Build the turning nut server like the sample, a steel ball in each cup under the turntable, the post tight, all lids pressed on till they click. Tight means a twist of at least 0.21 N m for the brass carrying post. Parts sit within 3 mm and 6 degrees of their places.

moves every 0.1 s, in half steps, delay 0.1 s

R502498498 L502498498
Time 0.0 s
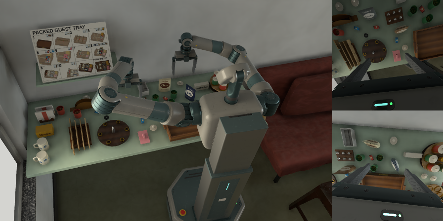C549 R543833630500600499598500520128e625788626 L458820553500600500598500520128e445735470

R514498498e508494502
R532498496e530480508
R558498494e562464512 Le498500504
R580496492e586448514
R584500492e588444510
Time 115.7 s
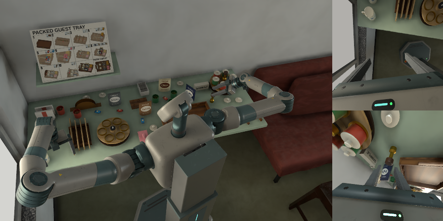C549 R596864617439576522494524403048e672788529 L381820448500600500584500554128e398735366

R508488500520424424500
R510486500512422426500
R510486502504418430500
R510484500498420434500
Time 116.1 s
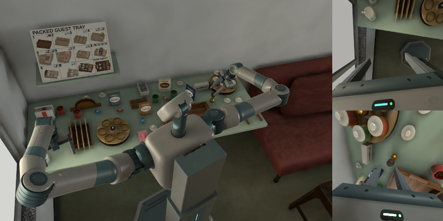C549 R597862617465593513540527413048e668787539 L381819448500600500584500554128e399735366

R508486500494432446500
R506490498492448458500
R504504498494468474500
R504514496
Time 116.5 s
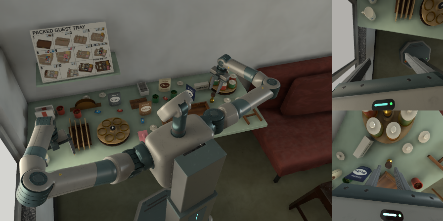C549 R599860617494600502578506437048e659789552 L381820448500600500584500554128e399735366

R502518496
hold
R500504498
hold
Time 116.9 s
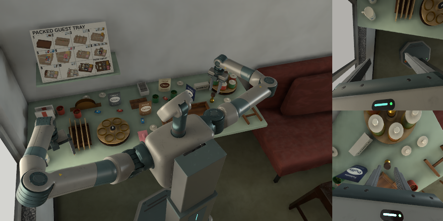C549 R599863617500600500582500443048e657790555 L381819448500600500584500554128e399735366

hold
hold
R498514498
R496528498
R498542498
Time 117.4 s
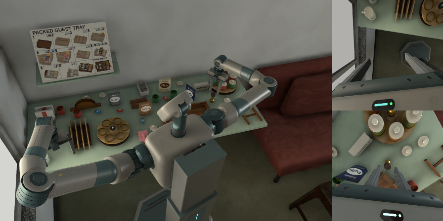C549 R599864617500600500582500443048e657790555 L381819448500600500584500554128e399735366

R498546498
R500542498
R500536498
R502524498
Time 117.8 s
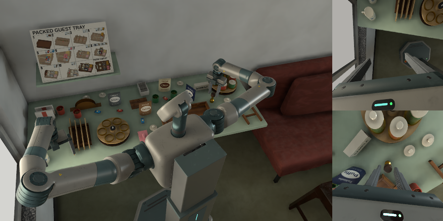C549 R598872617500600500582500443048e656791556 L381819448500600500584500554128e399735366

hold
R500504498
hold
R500500498500500500472
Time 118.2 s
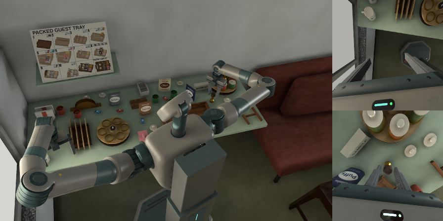C549 R598874617500600500582500443048e656791556 L381819448500600500584500554128e399735366

hold
hold
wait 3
R500476498
R494450496
